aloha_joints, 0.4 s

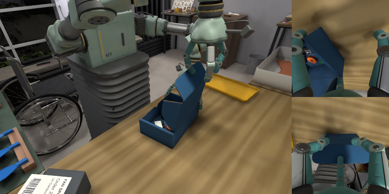R joints 117 5 -104 56 -102 114 -57, 591 -23 257, 7 0 -100, -36 -93 -3, 60, tips 0 -38 147, 33 19 146, -33 19 146. L joints 82 35 -81 112 -127 103 144, 466 95 45, 5 -19 -98, -17 97 -20, 142, tips 0 88 143, 77 -44 143, -78 -45 142. Torso joints 265. Base. Camera 806 -463 485, -61 56 -56, 70 71 -5
[1.430, 0.604, -1.416, 1.948, -2.215, 1.791, 2.514, 1.00, 0.000, 0.088, 0.143, 0.077, -0.044, 0.143, -0.078, -0.045, 0.142, 2.046, 0.080, -1.818, 0.972, -1.775, 1.986, -1.000, 0.42, 0.000, -0.038, 0.147, 0.033, 0.019, 0.146, -0.033, 0.019, 0.146, 0.265, 0.000, 0.000, 0.000]

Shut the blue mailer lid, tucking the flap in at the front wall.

[1.429, 0.595, -1.430, 1.931, -2.211, 1.800, 2.502, 1.00, 0.000, 0.088, 0.143, 0.052, -0.039, 0.151, -0.047, -0.036, 0.151, 2.048, 0.245, -1.736, 1.405, -1.782, 1.906, -0.685, 0.42, 0.000, -0.038, 0.147, 0.033, 0.020, 0.146, -0.033, 0.019, 0.147, 0.265, 0.000, 0.000, 0.000]
